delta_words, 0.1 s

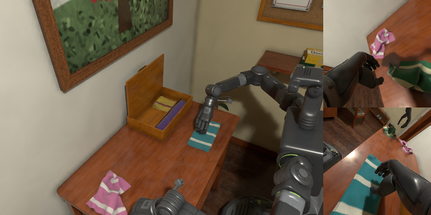R 257 936 990, 0 100 0, -44 0 -90, 43, tips 15 18 124, 21 76 126, 4 76 125, -13 77 121, -28 79 109. L -53 876 442, 0 100 0, 88 0 -48, 33, tips 15 -22 125, 21 -71 125, 4 -71 125, -13 -71 122, -28 -73 109. Camera 982, 0 62 78, 100 0 0

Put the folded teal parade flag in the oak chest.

R down 1 open 1t500500500i500500500m500500500r500500500l500500500 L right 0 open 1t500500500i500500500m500500500r500500500l500500500
